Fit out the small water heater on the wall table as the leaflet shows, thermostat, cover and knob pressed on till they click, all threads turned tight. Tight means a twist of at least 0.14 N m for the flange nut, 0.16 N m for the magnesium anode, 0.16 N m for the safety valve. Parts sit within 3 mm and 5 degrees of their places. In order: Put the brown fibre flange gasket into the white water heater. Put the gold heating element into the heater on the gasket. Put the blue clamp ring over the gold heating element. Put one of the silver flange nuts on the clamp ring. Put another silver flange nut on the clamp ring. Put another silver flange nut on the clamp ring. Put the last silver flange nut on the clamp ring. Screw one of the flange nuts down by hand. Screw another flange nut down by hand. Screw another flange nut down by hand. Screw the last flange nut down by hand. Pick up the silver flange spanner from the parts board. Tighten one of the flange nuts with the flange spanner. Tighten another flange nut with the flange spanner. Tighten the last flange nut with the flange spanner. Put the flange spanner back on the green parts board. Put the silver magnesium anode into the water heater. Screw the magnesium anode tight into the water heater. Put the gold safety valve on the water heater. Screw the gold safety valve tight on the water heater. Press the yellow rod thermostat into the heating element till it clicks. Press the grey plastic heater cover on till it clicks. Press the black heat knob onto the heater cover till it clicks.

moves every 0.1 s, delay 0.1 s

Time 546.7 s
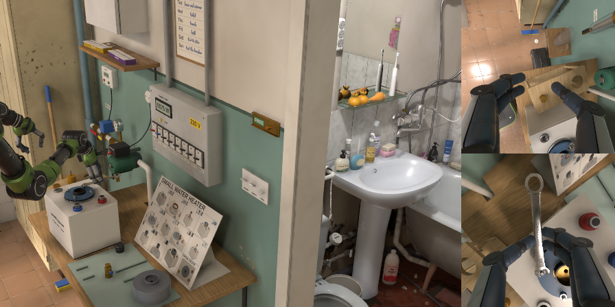C523 R366737728529595505508503400009t500488644i512513646m488513646e335690622 L283720772510594533591478535041t500530646i512472646m488471647e248702667

R500499495500504500500
R500499493500508500500
R500499493500508500500
hold
hold
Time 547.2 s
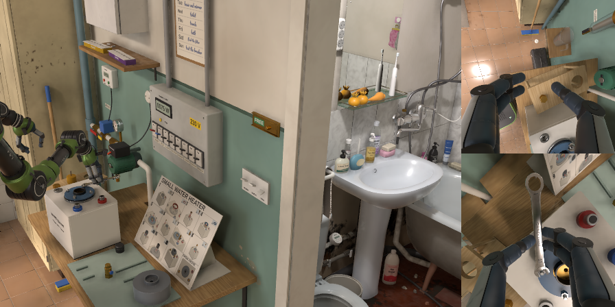C523 R366737727530595503502503400009t500488644i512513646m488513646e335690622 L283720772510594533591478535041t500530646i512472646m488471647e248702667

R500499497501501500500
hold
hold
R500499498500500500500
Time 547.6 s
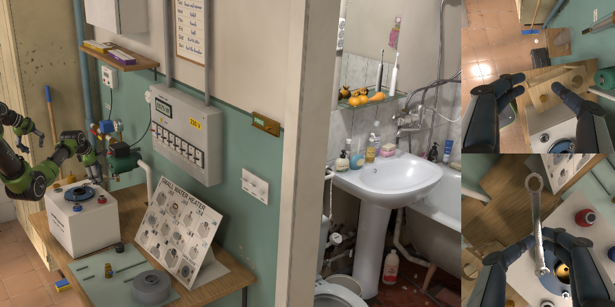C523 R366737727530595503499504400009t500488644i512513646m488513646e335691622 L283720772510594533591478535041t500530646i512472646m488471647e248702667

R500499499500499500500
R500499500500496500500
R501498501500495500500
R502498501
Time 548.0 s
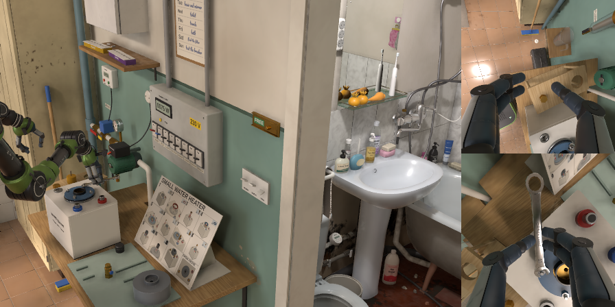C523 R366737727530595504501503400009t500488644i512513646m488513646e335691622 L283720772510594533591478535041t500530646i512472646m488471647e248702667

R505497501
R509495501t500510496i500491496
R510493504501496500500
R510492509502488501500
